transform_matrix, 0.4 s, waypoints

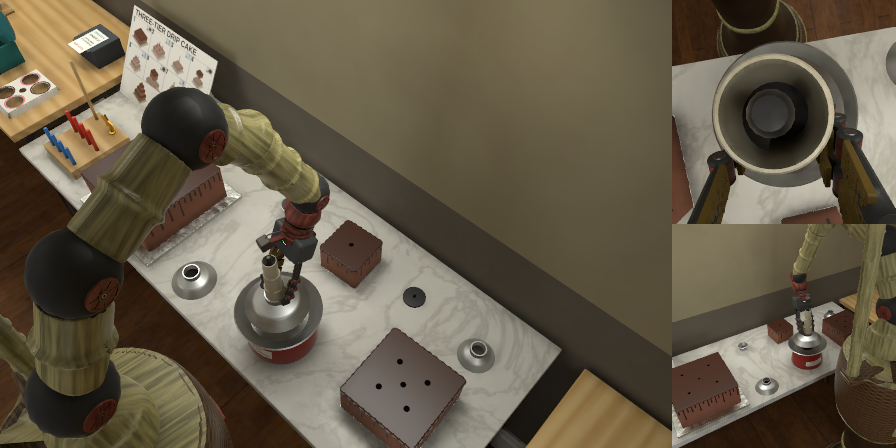R 453 130 207, -37 0 -93, 0 100 0, 50. Base. Camera 145 -493 1356, 36 48 -80, 78 -62 -2
matrix: -0.929 0.000 -0.370 0.453 0.001 1.000 -0.001 0.130 0.370 -0.001 -0.929 0.207; gripper: 0.050
base: 0.000 0.000 0.000

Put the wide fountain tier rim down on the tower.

matrix: -0.929 0.000 -0.370 0.453 0.001 1.000 -0.001 0.131 0.370 -0.002 -0.929 0.205; gripper: 0.066
